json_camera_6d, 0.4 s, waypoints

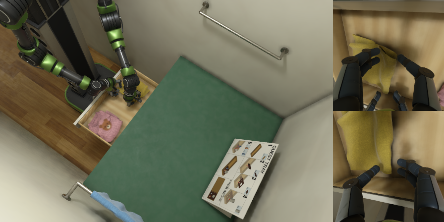R -327 -143 1533, 23 22 95, -55 83 -5, 38, tips 0 -28 146, 12 27 147, -12 27 147. L -210 -77 1519, 14 15 98, -55 84 -5, 38, tips 0 28 146, 12 -27 147, -12 -27 147. Base. Camera 2170, 9 -33 -94
{"right": {"position": [-0.327, -0.143, 1.533], "rotation": [0.800, 0.510, -0.315, -0.552, 0.832, -0.054], "gripper": 0.038, "thumb": [0.000, -0.028, 0.146], "index": [0.012, 0.027, 0.147], "middle": [-0.012, 0.027, 0.147]}, "left": {"position": [-0.210, -0.077, 1.519], "rotation": [0.826, 0.528, -0.198, -0.547, 0.836, -0.050], "gripper": 0.038, "thumb": [0.000, 0.028, 0.146], "index": [0.012, -0.027, 0.147], "middle": [-0.012, -0.027, 0.147]}, "base": [0.000, 0.000, 0.000]}

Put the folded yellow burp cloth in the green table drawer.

{"right": {"position": [-0.333, -0.144, 1.477], "rotation": [0.801, 0.508, -0.316, -0.552, 0.832, -0.059], "gripper": 0.038, "thumb": [0.000, -0.028, 0.146], "index": [0.012, 0.027, 0.147], "middle": [-0.012, 0.027, 0.147]}, "left": {"position": [-0.216, -0.078, 1.463], "rotation": [0.826, 0.527, -0.199, -0.547, 0.835, -0.059], "gripper": 0.038, "thumb": [0.000, 0.028, 0.146], "index": [0.012, -0.027, 0.147], "middle": [-0.012, -0.027, 0.147]}, "base": [0.000, 0.000, 0.000]}
